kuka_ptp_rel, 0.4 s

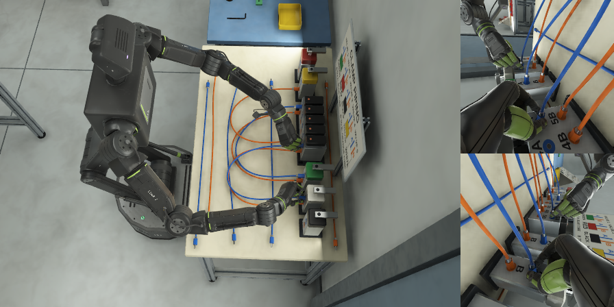R joints 48 39 -37 65 95 -49 -116, 674 -271 107, 78 2 -62, -3 100 0, 0, tips 20 36 124, 16 58 125, 7 45 63, -10 43 56, -22 42 51. L joints 57 8 -55 62 60 -41 -76, 669 -53 105, 73 -6 -68, 9 100 0, 1, tips 18 -35 124, 16 -58 125, 7 -45 62, -10 -43 56, -22 -42 51. Torso joints 451. Base. Camera 448 -786 1607, -3 42 -91, 100 4 -1

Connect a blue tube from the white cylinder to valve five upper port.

R: PTP_REL {A1 -0.55, A2 0.59, A3 0.05, A4 1.23, A5 -0.14, A6 0.24, A7 0.69}
R: GRIP(5.7)
R: SET_thumb({thumb_x -0.7, thumb_y -38.8, thumb_z 17.8})
R: SET_index({index_x -8.1, index_y 38.4, index_z 18.6})
L: PTP_REL {A1 -0.42, A2 0.54, A3 -0.11, A4 1.47, A5 -0.82, A6 -0.26, A7 1.15}
L: GRIP(6.4)
L: SET_thumb({thumb_x -2.5, thumb_y 36.0, thumb_z 15.7})
L: SET_index({index_x -7.6, index_y -35.0, index_z 16.5})
SET_base({forward -0.4, left 0.0, turn_left -0.04})
